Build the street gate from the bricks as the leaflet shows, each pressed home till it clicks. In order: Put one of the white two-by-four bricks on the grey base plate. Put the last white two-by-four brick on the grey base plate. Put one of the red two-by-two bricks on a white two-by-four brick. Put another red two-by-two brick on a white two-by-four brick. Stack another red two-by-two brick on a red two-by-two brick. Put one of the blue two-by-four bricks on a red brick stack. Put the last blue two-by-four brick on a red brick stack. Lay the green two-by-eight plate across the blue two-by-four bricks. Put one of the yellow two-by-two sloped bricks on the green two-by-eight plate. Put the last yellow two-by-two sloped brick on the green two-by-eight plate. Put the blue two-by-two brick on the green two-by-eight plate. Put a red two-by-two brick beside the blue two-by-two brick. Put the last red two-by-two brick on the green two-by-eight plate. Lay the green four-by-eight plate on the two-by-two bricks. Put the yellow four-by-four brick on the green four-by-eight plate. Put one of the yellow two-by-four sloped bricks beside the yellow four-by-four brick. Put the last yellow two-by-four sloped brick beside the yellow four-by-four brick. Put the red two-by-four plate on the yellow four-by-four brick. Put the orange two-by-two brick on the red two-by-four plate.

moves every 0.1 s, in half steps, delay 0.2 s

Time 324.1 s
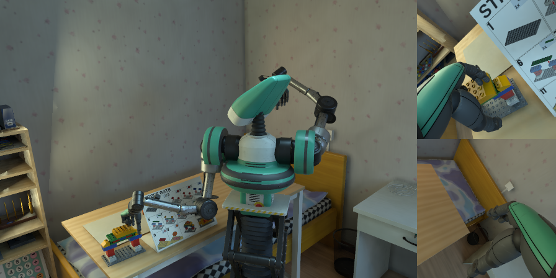C516 R598591730500600500532500595096t515488623i521606624m504606625r487607622l472604602e638581647 L402706602495600503558505419072t515496624i524411626m507409624r490459566l478461560e488688608

L498524499
L499498504493498489500m499503505
L499472507
L501472498
L507486485m500500498e502494478
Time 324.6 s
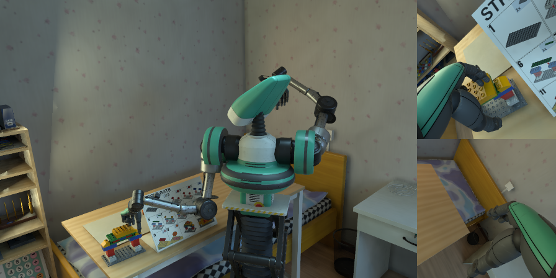C516 R597591730500600500532500595096t515488623i521606624m504606625r487607622l472604602e638581647 L403703603498600502559502419071t515496624i524411626m506411629r490459566l478461560e487687608

L510506485m500499497
L506516492m500498497
L501520498
L498524499e503504515
L498524499e502506517
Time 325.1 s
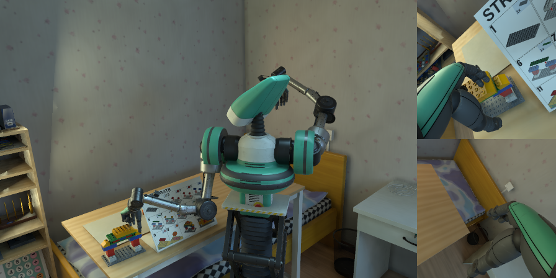C516 R597591730500600500532500595096t515488623i521606624m504606625r487607622l472604602e637581647 L404704600500600500559500419070t515496624i524411626m506412626r490459566l478461560e488687605

L500526497m500499500
L500528497m500498501
L500530497m500498502
L501528496
L501528496m499498504
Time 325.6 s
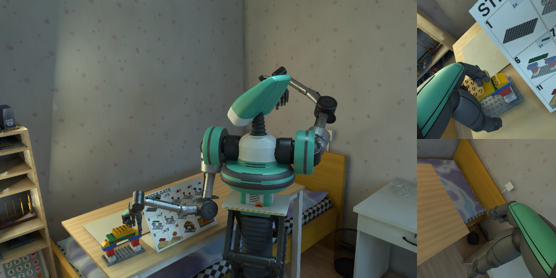C516 R598591730500600500532500595096t515488623i521606624m504606625r487607622l472604602e637581647 L404706600496600502559504419071t515496624i524411626m507411622r490459566l478461560e489688607

hold
Lm499498505
hold
L498528496m499498505
Lm498498505
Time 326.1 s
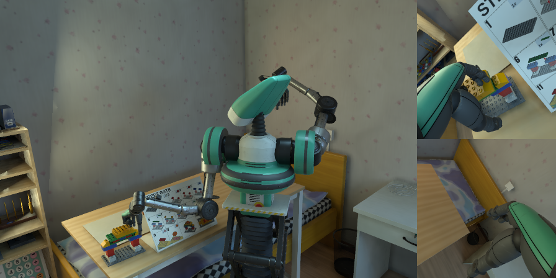C516 R598591730500600500532500595096t515488623i521606624m504606625r487607622l472604602e637581647 L404706600495600502559505419071t515496624i524411626m507410623r490459566l478461560e489688607

L498512499m498498505
L498480506m498498505
L495470509e488492483
L493478505m500500501
L498498499m501502498
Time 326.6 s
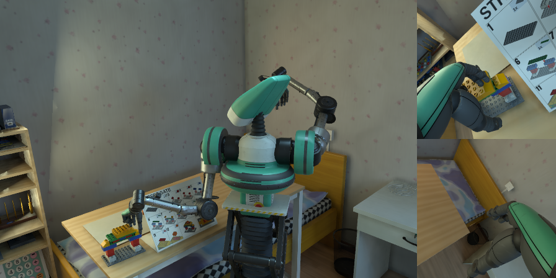C516 R596591730500600500532500595096t515488623i521606624m504606625r487607622l472604602e637581647 L403702601499600501559501419072t515496624i524411626m505408629r490459566l478461560e488687606

L501512498m501502497
L501518498m501501497
L500522497e503504513
L500524497e502506517
L498522499
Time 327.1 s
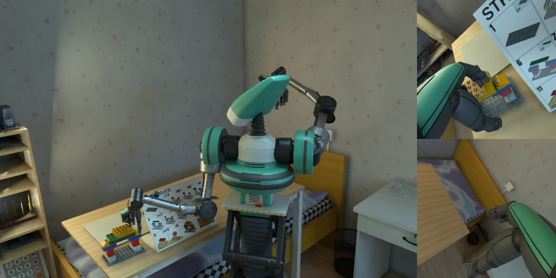C516 R597591730500600500532500595096t515488623i521606624m504606625r487607622l472604602e637581647 L404705600500600500559500419071t515496624i524411626m507411625r490459566l478461560e488687606

L500526497
L500530497
L501530496m499498503
Lm498498504
L499528494
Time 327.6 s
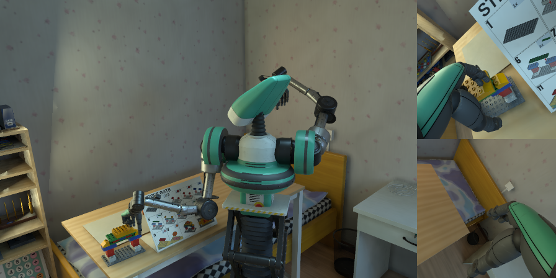C516 R598591730500600500532500595096t515488623i521606624m504606625r487607622l472604602e637581647 L404706600496600502559504419071t515496624i524411626m507411622r490459566l478461560e488688607

Lm498499505
hold
Lm498499505
hold
L497524497m498499505
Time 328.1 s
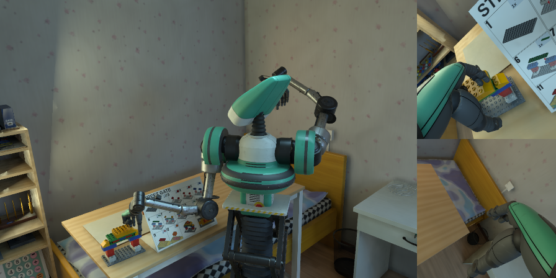C516 R598591730500600500532500595096t515488623i521606624m504606625r487607622l472604602e637581647 L404705600495600502558505419071t515496624i524411626m507410624r490459566l478461560e489688607

L497496503
L497470507e490492484
L493472505e489492481
L496486499m500500499
L503508497m501501497
L504516498
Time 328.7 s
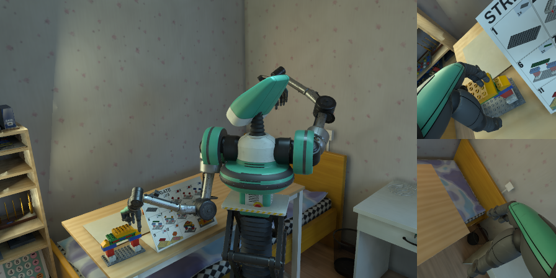C516 R596591730500600500531500595096t515488623i521606624m504606625r487607622l472604602e637581647 L403702601499600501559501419072t515496624i524411626m505409629r490459566l478461560e487687605

L501522498e504504511
L498522499e502504517
L498522499m500500499e501504514
L500524497
L500528497
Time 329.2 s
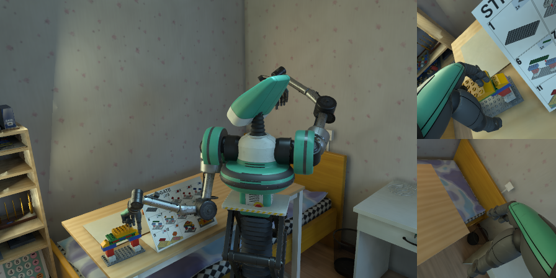C516 R597591730500600500532500595096t515488623i521606624m504606625r487607622l472604602e637581646 L403705600499600501559501419070t515496624i524411626m507412625r490459566l478461560e488687607

L500530497m500499503
L501528496
L501528493m499498504
Lm499499505
hold
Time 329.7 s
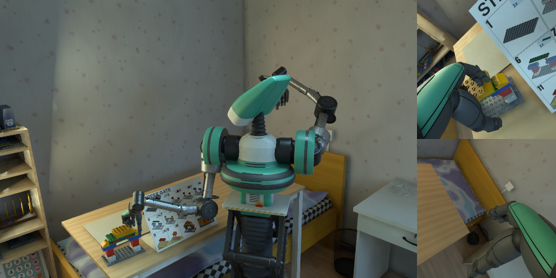C516 R598591730500600500532500595096t515488623i521606624m504606625r487607622l472604602e637581647 L404706600496600502559504419071t515496624i524411626m507410623r490459566l478461560e489688607

Lm498499505
hold
hold
L497496503m498500505
L497470507
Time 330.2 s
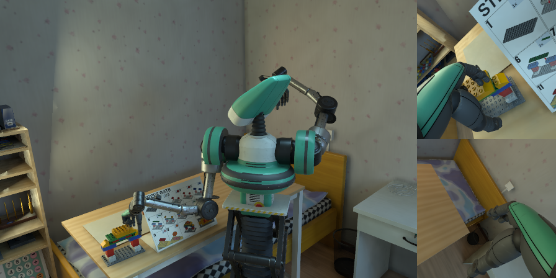C516 R598591730500600500532500595096t515488623i521606624m504606625r487607622l472604602e637581647 L404705600495600502558505419071t515496624i524411626m507410624r490459566l478461560e489688607

L495470506e489492481
L496486499m500501498
L501506496m501501497
L503516497m501500497
L501522498e505504509
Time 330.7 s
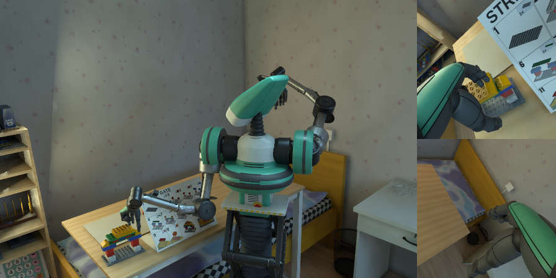C516 R597591730500600500532500595096t515488623i521606624m504606625r487607622l472604602e637581647 L403702600500600500559500419071t515496624i524411626m506411626r490459566l478461560e487686604

L498524499e502506517
L498522499
L500524497
L501528496
L501530496498498496500
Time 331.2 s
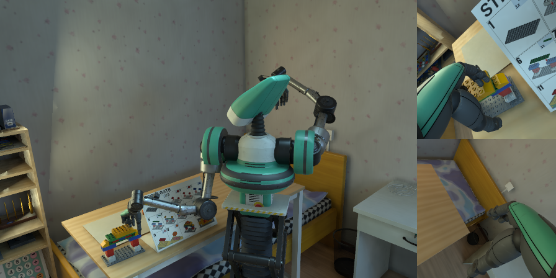C516 R597591730500600500532500595096t515488623i521606624m504606625r487607622l472604602e637581647 L403705600498600501559502419070t515496624i524411626m507411624r490459566l478461560e488687607

Lm499499503
L499528494m499499504
hold
Lm498499505
hold
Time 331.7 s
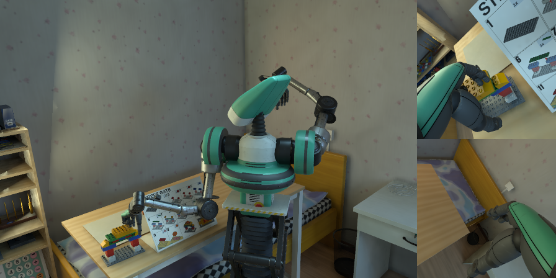C516 R598591730500600500532500595096t515488623i521606624m504606625r487607622l472604602e637581647 L403706600496600502559504419071t515496624i524411626m507410623r490459566l478461560e489687607

Lm498500505
hold
L497512500
L498480506m498500504
L497470507m498500503e488492483
L495476503m499500500
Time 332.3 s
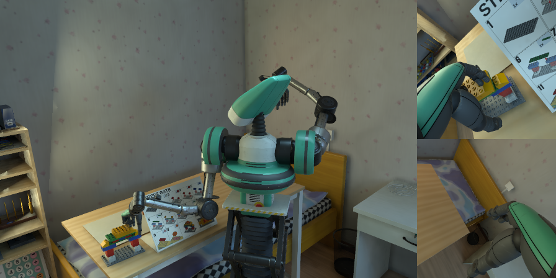C516 R597591730500600500532500595096t515488623i521606624m504606625r487607622l472604602e637581647 L404704600497600502559503420071t515496624i524411626m506410627r490459566l478461560e488687607

L500498497m501500498
L503512497m501500497
L501520498m501500498
L500522500
L498522499
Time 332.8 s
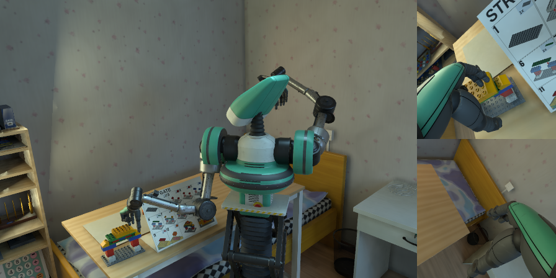C516 R597591730500600500532500595096t515488623i521606624m504606625r487607622l472604602e637581647 L403704600500600500559500420071t515496624i524411626m506410626r490459566l478461560e488687605

L500522497e501504514
L501526496e500506516
L500528497e503504513
L500530497
L499528494m499499503
